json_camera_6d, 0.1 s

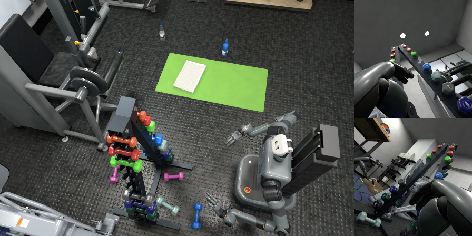R 426 222 2037, -62 71 34, -54 -7 -84, 50, tips 17 14 123, 27 80 124, 6 79 124, -13 40 66. L 224 580 1790, -76 -43 49, 19 57 80, 96, tips 17 13 122, 29 -106 123, 6 -107 125, -13 -40 67. Base. Camera 2234, -4 -51 -86
{"right": {"position": [0.426, 0.222, 2.037], "rotation": [0.572, 0.702, -0.425, -0.538, -0.071, -0.840], "gripper": 0.050, "thumb": [0.017, 0.014, 0.123], "index": [0.027, 0.080, 0.124], "middle": [0.006, 0.079, 0.124], "ring": [-0.013, 0.040, 0.066]}, "left": {"position": [0.224, 0.580, 1.790], "rotation": [0.625, -0.696, 0.355, 0.187, 0.574, 0.797], "gripper": 0.096, "thumb": [0.017, 0.013, 0.122], "index": [0.029, -0.106, 0.123], "middle": [0.006, -0.107, 0.125], "ring": [-0.013, -0.040, 0.067]}, "base": [0.000, 0.000, 0.000]}

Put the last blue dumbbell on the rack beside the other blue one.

{"right": {"position": [0.426, 0.222, 2.037], "rotation": [0.572, 0.702, -0.425, -0.537, -0.071, -0.840], "gripper": 0.049, "thumb": [0.017, 0.013, 0.124], "index": [0.026, 0.080, 0.124], "middle": [0.006, 0.079, 0.124], "ring": [-0.013, 0.040, 0.067]}, "left": {"position": [0.198, 0.615, 1.806], "rotation": [0.505, -0.788, 0.352, 0.259, 0.528, 0.809], "gripper": 0.096, "thumb": [0.017, 0.013, 0.122], "index": [0.029, -0.106, 0.124], "middle": [0.006, -0.107, 0.125], "ring": [-0.013, -0.040, 0.067]}, "base": [0.000, 0.000, 0.000]}
